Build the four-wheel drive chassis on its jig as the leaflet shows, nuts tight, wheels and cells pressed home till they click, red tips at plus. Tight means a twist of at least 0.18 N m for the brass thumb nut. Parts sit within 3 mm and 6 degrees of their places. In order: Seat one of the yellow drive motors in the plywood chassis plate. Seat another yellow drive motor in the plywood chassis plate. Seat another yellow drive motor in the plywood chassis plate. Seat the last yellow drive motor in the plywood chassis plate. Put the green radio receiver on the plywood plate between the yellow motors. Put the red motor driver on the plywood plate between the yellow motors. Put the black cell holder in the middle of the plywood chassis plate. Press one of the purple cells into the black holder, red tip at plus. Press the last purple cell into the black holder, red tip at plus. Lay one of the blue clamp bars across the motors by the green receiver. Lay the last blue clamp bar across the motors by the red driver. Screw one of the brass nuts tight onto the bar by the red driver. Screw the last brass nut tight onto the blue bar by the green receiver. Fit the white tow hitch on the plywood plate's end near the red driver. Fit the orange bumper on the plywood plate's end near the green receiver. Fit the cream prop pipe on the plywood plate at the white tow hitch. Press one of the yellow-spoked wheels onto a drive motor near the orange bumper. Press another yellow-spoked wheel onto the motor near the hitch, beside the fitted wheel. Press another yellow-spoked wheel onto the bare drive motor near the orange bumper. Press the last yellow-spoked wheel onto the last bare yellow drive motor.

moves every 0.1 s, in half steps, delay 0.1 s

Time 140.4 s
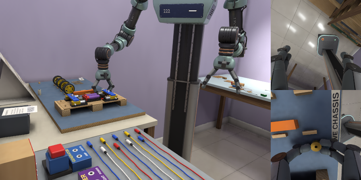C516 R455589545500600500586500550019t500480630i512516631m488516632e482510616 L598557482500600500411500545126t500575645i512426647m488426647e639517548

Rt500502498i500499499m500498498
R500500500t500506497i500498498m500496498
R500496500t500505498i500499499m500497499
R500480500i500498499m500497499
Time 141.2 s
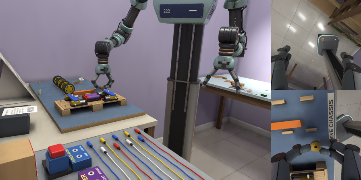C516 R455579545500600500587500550018t500480629i512516631m488515631e477506619 L598558482500600500411500545126t500575645i512426647m488426647e639517548

R509414478500496500500t500505498i500495498m500494498
R517442450500488500500t500506498
R527472422500482500500m500494497
R536490401502478499500t500505498
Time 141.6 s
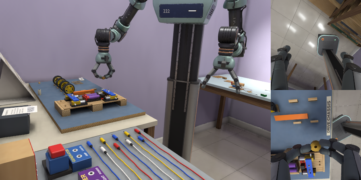C516 R457564537499600500583501555017t500481629i512515631m488515631e470502618 L598557483500600500411500545126t500575645i512426647m488426647e639517548

R540496393502474499500t500504499
R540498390500474500500t500505498
R538500394498474501500t500504499i500496498m500495498
R528512421500480500500t500505498m500495497
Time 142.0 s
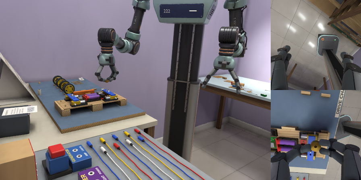C516 R465563515500600500572500569017t500480629i512515631m488515631e492521590 L598558482500600500411500545126t500575645i512426647m488426647e639517548

R518528454500488500500
R506528485i500495498m500494497
R503512500498498501500
Ri500496498m500495498
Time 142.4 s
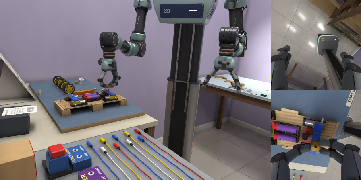C516 R468568506500600500566499575017t500480629i512515631m488515631e502523576 L598558482500600500411500545126t500575645i512426647m488426647e639517548

R500498503t500504498
hold
R500504500
R500512503503502500500
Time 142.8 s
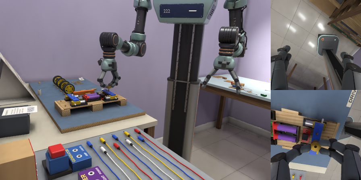C516 R468568506500600500566500575018t500480629i512515631m488515631e502524577 L598558482500600500411500545126t500575645i512426647m488426647e639517548

R500518503
R500518503
R500512503
hold
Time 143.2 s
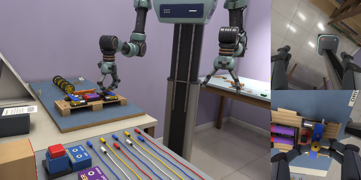C516 R468572506500600501567499575018t500480629i512515631m488515631e502524576 L598558482500600500411500545126t500575645i512426647m488426647e639517548

hold
Rt500506498i500495498m500494497
Ri500495497
R501502502500516500500
R501502502498540501500
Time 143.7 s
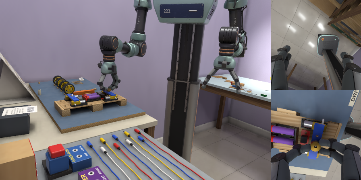C516 R468572506500600501567499574018t500480629i512515630m488515631e502524576 L598558482500600500411500545126t500575645i512426647m488426647e639517548

R500500500498572501500
R500500500498598501500
R500500500498614501500
R500500500498616501500
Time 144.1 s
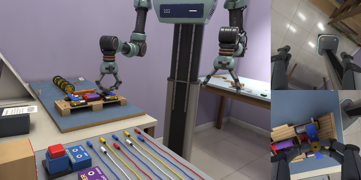C516 R468572506500600501597500526018t500480630i512515630m488515631e502524576 L598558482500600500411500545126t500575645i512426647m488426647e639517548

R499500498500618500500
R499500498500620500500
R499500498498618501500
R499500498498616501500
